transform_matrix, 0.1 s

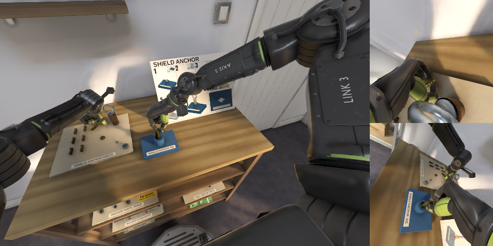R 467 -49 104, -1 8 -100, 38 92 7, 0, tips 15 40 125, 17 54 126, 7 44 68, -10 41 61, -21 40 55. L 700 220 5, 5 -5 -100, -69 -73 0, 15, tips 17 -26 107, 17 -68 108, 7 -43 74, -10 -40 66, -22 -39 60. Base. Camera 101 -27 498, 66 -23 -71, -33 -94 0
right matrix: -0.927 0.376 -0.013 0.467 0.374 0.924 0.080 -0.049 0.042 0.069 -0.997 0.104; gripper: 0.000; thumb: 0.015 0.040 0.125; index: 0.017 0.054 0.126; middle: 0.007 0.044 0.068; ring: -0.010 0.041 0.061; little: -0.021 0.040 0.055
left matrix: 0.724 -0.688 0.051 0.700 -0.686 -0.726 -0.051 0.220 0.072 0.002 -0.997 0.005; gripper: 0.015; thumb: 0.017 -0.026 0.107; index: 0.017 -0.068 0.108; middle: 0.007 -0.043 0.074; ring: -0.010 -0.040 0.066; little: -0.022 -0.039 0.060
base: 0.000 0.000 0.000

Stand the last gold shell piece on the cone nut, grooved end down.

right matrix: -0.927 0.376 -0.013 0.466 0.374 0.924 0.080 -0.050 0.042 0.069 -0.997 0.105; thumb: 0.015 0.039 0.124; index: 0.017 0.056 0.126; middle: 0.007 0.044 0.067; ring: -0.010 0.041 0.060
left matrix: 0.724 -0.688 0.050 0.700 -0.686 -0.726 -0.051 0.221 0.071 0.002 -0.997 0.004; gripper: 0.007; thumb: 0.018 -0.031 0.107; index: 0.018 -0.063 0.108; little: -0.021 -0.039 0.060
